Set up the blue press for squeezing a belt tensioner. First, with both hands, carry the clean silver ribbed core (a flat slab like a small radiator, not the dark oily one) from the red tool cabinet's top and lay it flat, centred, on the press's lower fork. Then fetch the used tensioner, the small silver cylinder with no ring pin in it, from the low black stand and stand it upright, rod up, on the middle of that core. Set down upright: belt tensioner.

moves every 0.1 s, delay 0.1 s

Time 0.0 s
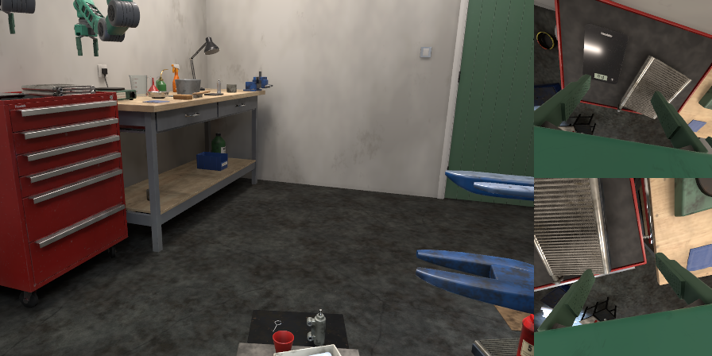C514 R266486824500600500534500594104e322459757 L195463760500600500534500594104e250425687

hold
B500496497
B501485491
B502470482
B502457473
B502448467
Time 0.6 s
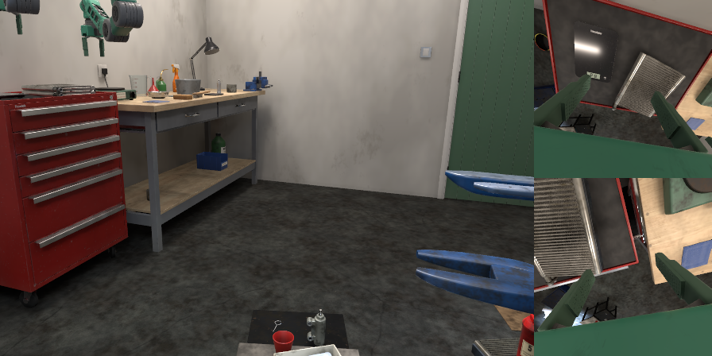C514 R276486837500600500539500592104e329459767 L202463776500600500539500592104e254426702

B502443464
B502441463
B501444465
B501450469
B502461475
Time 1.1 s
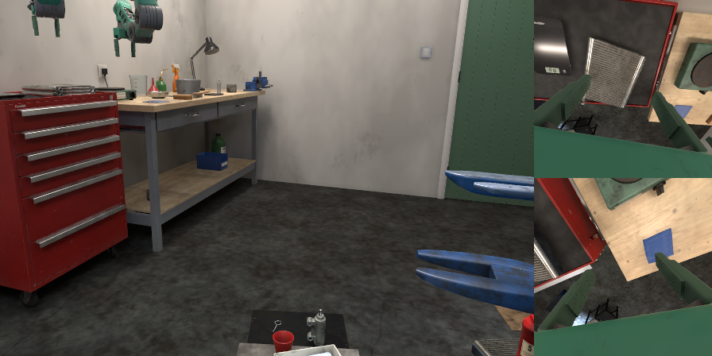C514 R307486870500600500551500586104e350459793 L225463819500600500551500586104e267425738

B501474483
B500489493
hold
hold
hold
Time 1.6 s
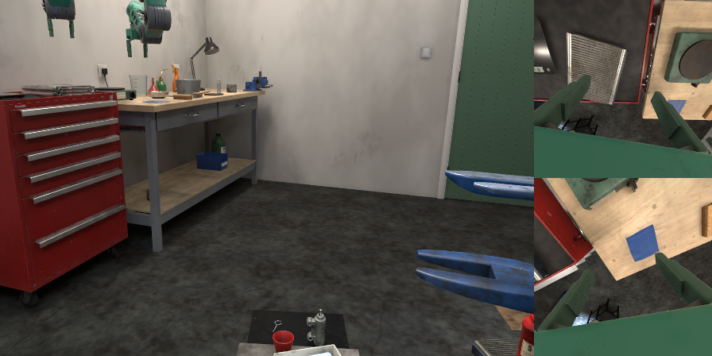C514 R314486876500600500554500584104e355459799 L231463828500600500553500585104e270425746

hold
hold
hold
R500501500 L500501500
R500506500e500506500 L500506500e500506500
R500512500e500512500 L500512500e500512500
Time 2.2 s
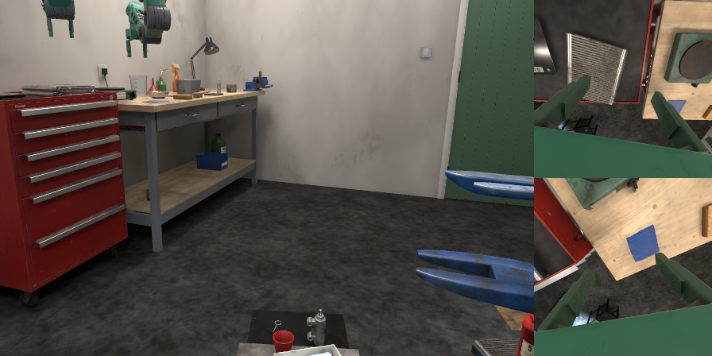C514 R314487876500600500554500584104e355460799 L231463828500600500553500585104e270426746

R500513500e500513500 L500514500e500514500
R500507500 L500508500
hold
hold
R497502497500497501460 L499503496501503500500
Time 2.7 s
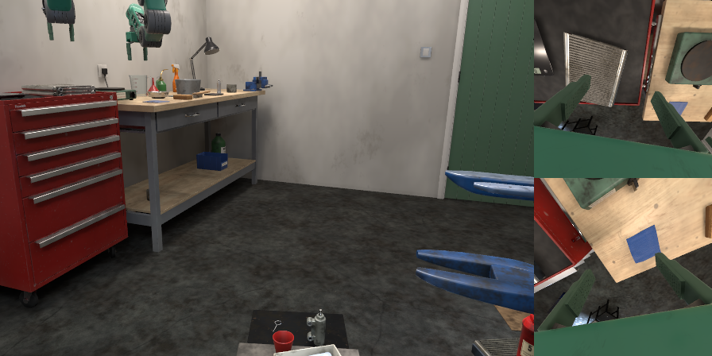C514 R314490876500600500554500584104e355463799 L231467828500600500553500585104e270430746

R492504493500494501460 L498507491501506500500
R486507487499489502460 L496512483502511501500
R481509483499485504500 L495515477503515501500
R477511479499482505460 L494518473504517501500
R475511477499482505460 L494520471505518501500
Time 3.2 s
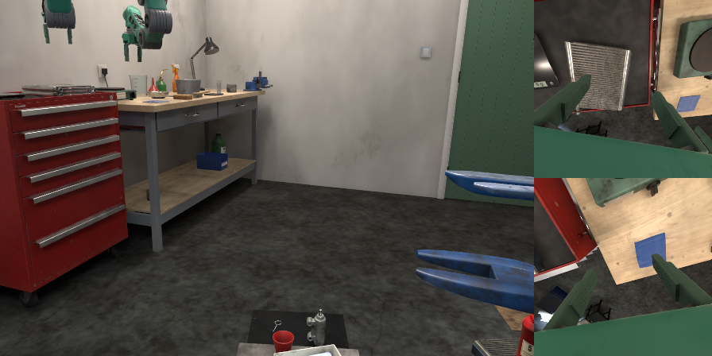C514 R307494870495600498535503593085e355467796 L229473820499600505569497572104e272439737

R474511477499481505460 L494520472505519501500
R475511477499481505460e501507494 L494520471504520501500
R475512478499481505460e502503494 L493520471504520501500
R475511478499481504460e501502494 L494520471504519501500
R475511477499481505460e500504496 L494520471504519501500e508516471
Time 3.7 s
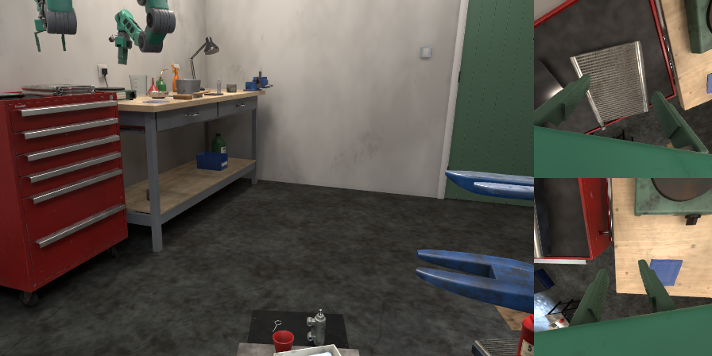C514 R294500859489599494502506600040e356470792 L226483805500599513589494545104e275452722

R475511477498481505460 L494520471504519501500
R476511476498481505500 L494520471505519501500
R475511477499480505500 L494520471505519501500
R475511477499481505500e499503499 L495520471504519501500e507518478
R475511477499481505500e497505499 L495520471504519501500e504511488
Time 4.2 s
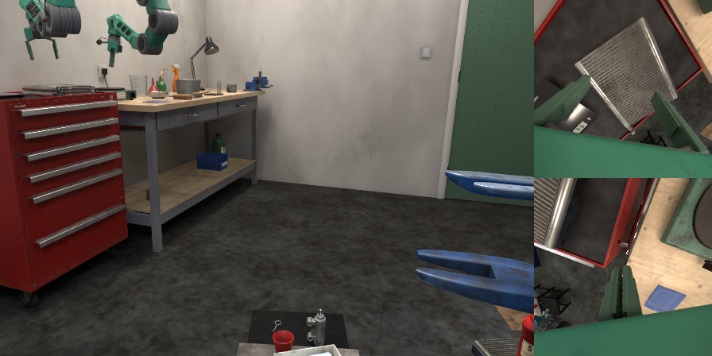C514 R282505847484598487469507595000e355472791 L223493790504598521599493512104e279459709

R476511477499481505500 L495520471504519500500
R476510477499481505500 L495519470505519501500
R476511477499481505500 L495520470505519501500
R477511477499481505500 L495520471505519501500
R477511477499481505500 L494519471504519501500
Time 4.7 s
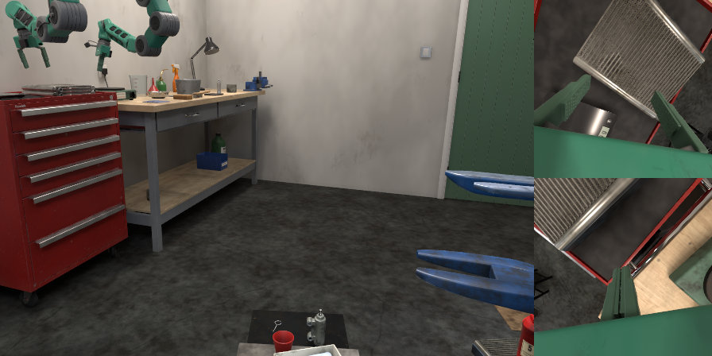C514 R269511835482596479439505579000e353475792 L220503776511596526597495478104e283464699

R476510477499481505500 L495519470504519501500
R477510478499481505500 L495519471504518501500
R479509479499483505500 L496518474504517501500
R484508484499487504500 L496513480503513501500
R489505489499491502500 L498509486502509501500
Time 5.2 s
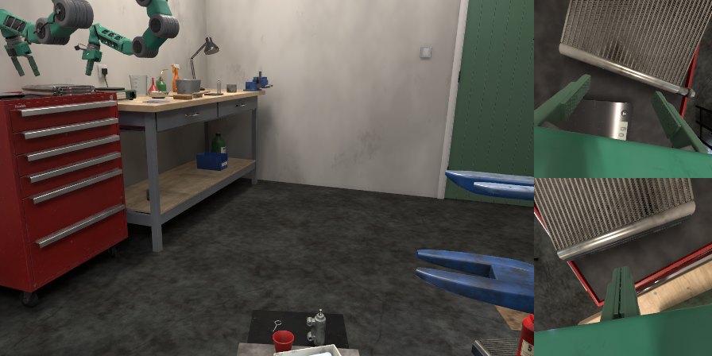C514 R259516825482594472418500557000e348476793 L218512762518594529587499450104e285466693

L499504493
hold
L500500500500500500500
R500500500
hold
R499504499 L500504501
R499509499 L500509501
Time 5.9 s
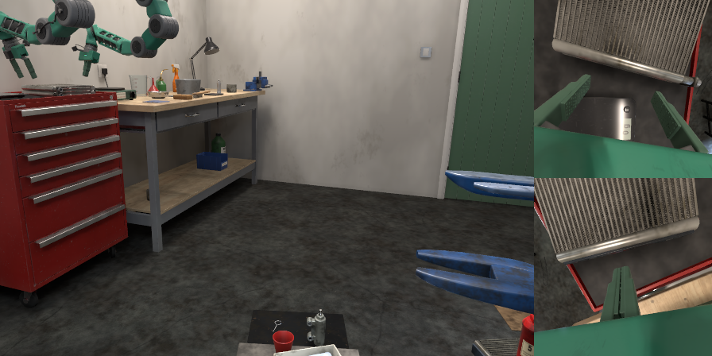C514 R257516823482594471416500554000e347476793 L218513761518594529585500447104e286466693

R497516497 L500517502
R496523496 L500523503
R495528495 L500528504
R494529495500500501500 L500529505
R493524493 L502525506
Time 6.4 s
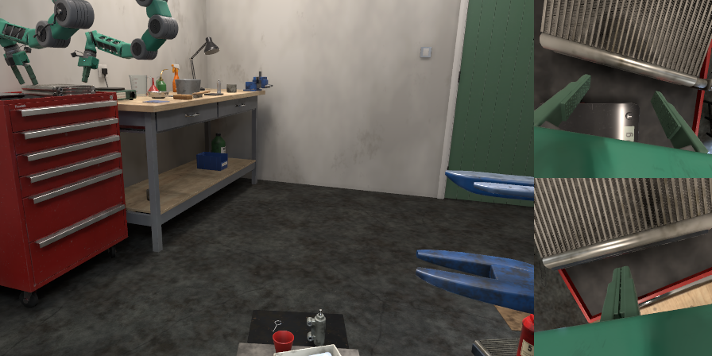C514 R255527822482594471416501554000e348479792 L218523762518594529585500447104e286470693

R494517491 L504516509
R493508489 L506508510
R493503488 L507503512
R492500488 L507501511
R493500488 L504499507
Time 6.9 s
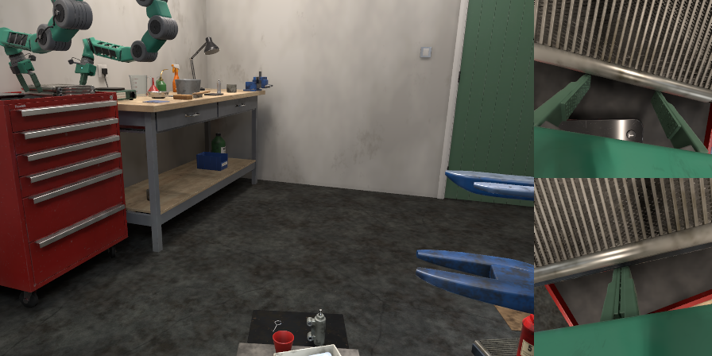C514 R253533818482594472416500554000e347481792 L220529767518594528584500446104e286471694

R493500488 L506499509
hold
R495500488
hold
hold
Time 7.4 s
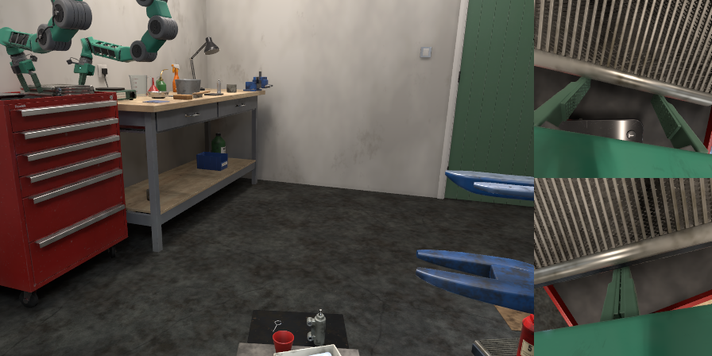C514 R252533818482595474416499554000e347481792 L219530766516595526585500447104e286471694

R495495488 L507493510
R495488488 L507486510
R495475487 L508474510
R496463487 L509464510e501496500
R502458484 L516459507e506497496
R511458479 L525459502
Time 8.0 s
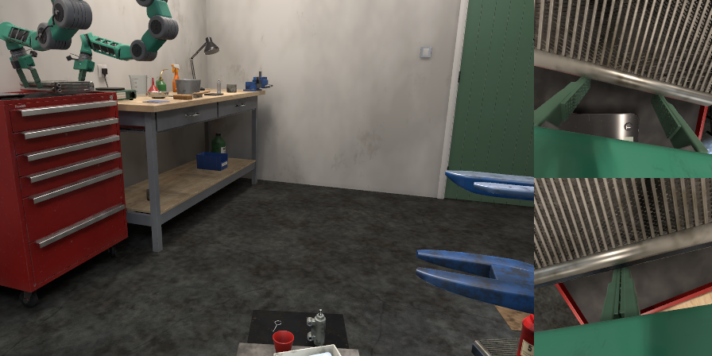C514 R253524817483595474416500554000e348478791 L220520765516595525585500447104e287470693

R521460474 L534461496e519501487
R526461471 L539462493e522506484
R528461470e515495492 L541462492e523504483
R525464471e523494489 L538464494e521502485
R518471475e519493491 L531471498e515503489
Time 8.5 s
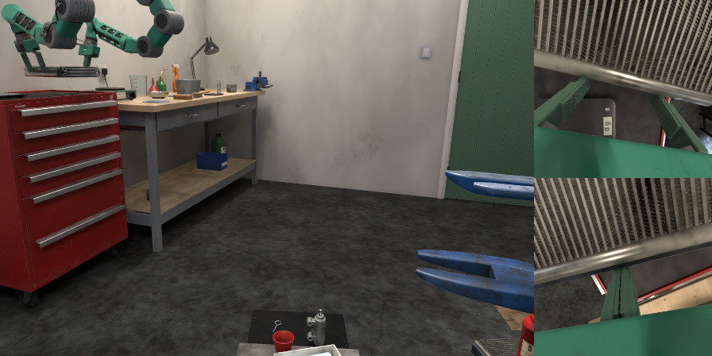C514 R267507809483595475416500554000e359475785 L234503758515596525585500447104e297470686

R511479480e513493494 L524479502e507504495
R502488484e505499498 L516488506e505502496
R497492487e501500500 Le502502498
hold
hold
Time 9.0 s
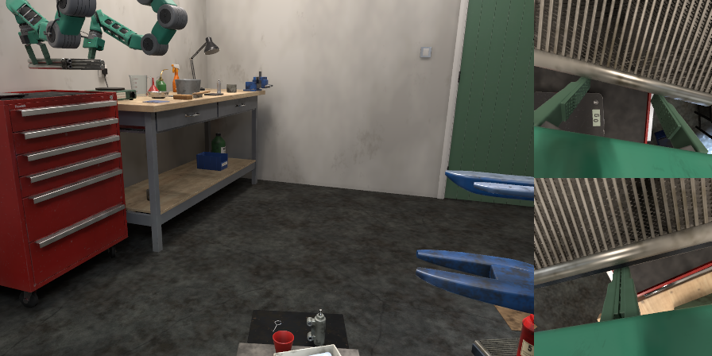C514 R272501806483595475416499554000e363473784 L240497754515596525585500447104e300470684

hold
B499500498
B494500491
B488499481
B482498471
B477498462
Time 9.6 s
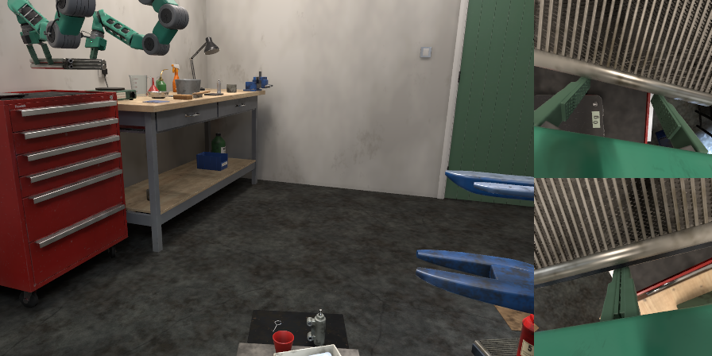C514 R278501807482595475418500558000e370473780 L244497756516596524583500444104e301470683

B472498454
B467498447
B463497440
B460497434
B456498428
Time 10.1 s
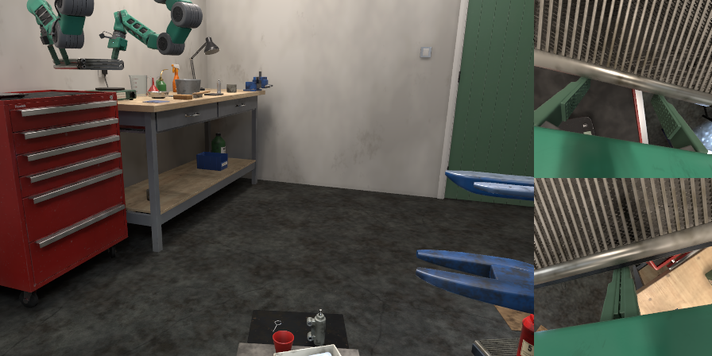C514 R309501807477595479431500573000e395473760 L265497764521596521570500428104e307470681

B454498424
B452498421
B452497422
B451497420
B453498423
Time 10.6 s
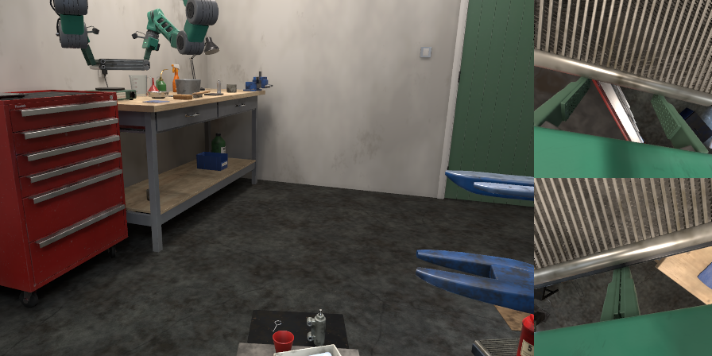C514 R353501796472595487456500590000e422473725 L299497768526596513546500411104e314469676

B455498426
B457498429
B459498432
B463497439
B467497446
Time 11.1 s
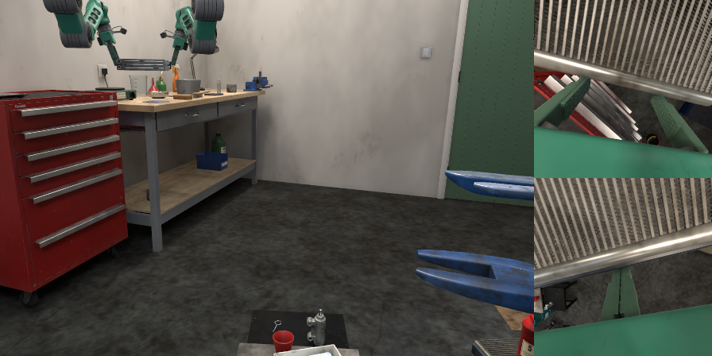C514 R389501774470595495482500598000e436473689 L329498762529596506519500402104e319469669

B472498454
B477498462
B482498471
B488499481
B494500490
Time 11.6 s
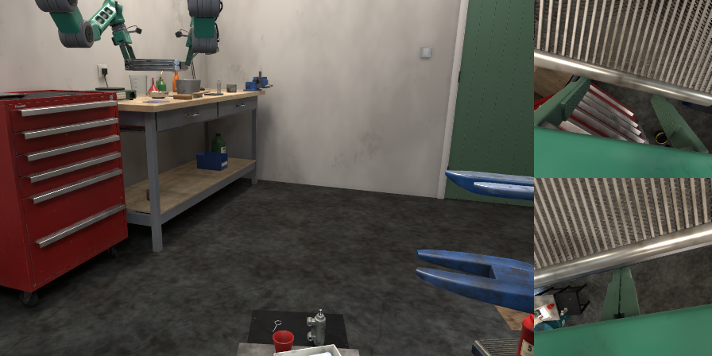C514 R406501757469595500497499600000e439473669 L345497755529596501504500400104e321470665

hold
hold
hold
hold
hold
